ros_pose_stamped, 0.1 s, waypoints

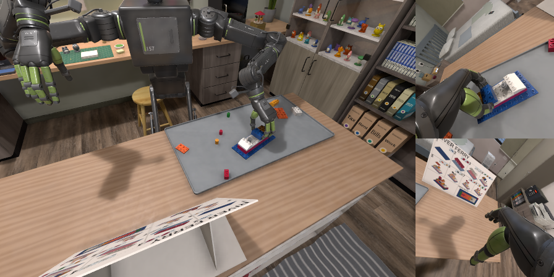R 485 -261 1116, 0 0 -100, 100 0 0, 96, tips 15 -12 123, 21 106 124, 4 106 125, -13 107 122, -28 104 102. L 489 358 865, 0 0 -100, -86 -50 0, 42, tips 16 -20 124, 23 -77 126, 6 -77 125, -10 -43 56, -22 -42 51. Base. Camera 1009 51 1390, -69 13 -71, 17 99 1
right_pose: {position: {x: 0.4850, y: -0.2611, z: 1.1156}, orientation: {x: -0.707, y: -0.707, z: 0.001, w: 0.001}}
right_gripper: {position: 0.0960}
right_thumb: {thumb_x: 0.0150, thumb_y: -0.0120, thumb_z: 0.1231}
right_index: {index_x: 0.0211, index_y: 0.1056, index_z: 0.1242}
right_middle: {middle_x: 0.0040, middle_y: 0.1063, middle_z: 0.1253}
right_ring: {ring_x: -0.0125, ring_y: 0.1067, ring_z: 0.1216}
right_little: {little_x: -0.0281, little_y: 0.1044, little_z: 0.1022}
left_pose: {position: {x: 0.4893, y: 0.3584, z: 0.8648}, orientation: {x: -0.867, y: 0.498, z: -0.001, w: 0.000}}
left_gripper: {position: 0.0415}
left_thumb: {thumb_x: 0.0156, thumb_y: -0.0204, thumb_z: 0.1241}
left_index: {index_x: 0.0234, index_y: -0.0772, index_z: 0.1257}
left_middle: {middle_x: 0.0061, middle_y: -0.0766, middle_z: 0.1254}
left_ring: {ring_x: -0.0105, ring_y: -0.0432, ring_z: 0.0556}
left_little: {little_x: -0.0221, little_y: -0.0416, little_z: 0.0510}
base: {forward: 0.0000, left: 0.0000, turn_left: 0.000}

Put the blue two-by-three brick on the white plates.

right_pose: {position: {x: 0.4851, y: -0.2614, z: 1.1155}, orientation: {x: -0.707, y: -0.707, z: 0.000, w: 0.001}}
left_pose: {position: {x: 0.4870, y: 0.3611, z: 0.8646}, orientation: {x: -0.861, y: 0.509, z: -0.003, w: 0.008}}
left_gripper: {position: 0.0266}
left_thumb: {thumb_x: 0.0184, thumb_y: -0.0513, thumb_z: 0.1141}
left_index: {index_x: 0.0217, index_y: -0.0601, index_z: 0.1223}
left_middle: {middle_x: 0.0053, middle_y: -0.0610, middle_z: 0.1206}
left_ring: {ring_x: -0.0103, ring_y: -0.0427, ring_z: 0.0557}
left_little: {little_x: -0.0213, little_y: -0.0406, little_z: 0.0518}
base: {forward: 0.0001, left: -0.0003, turn_left: 0.000}
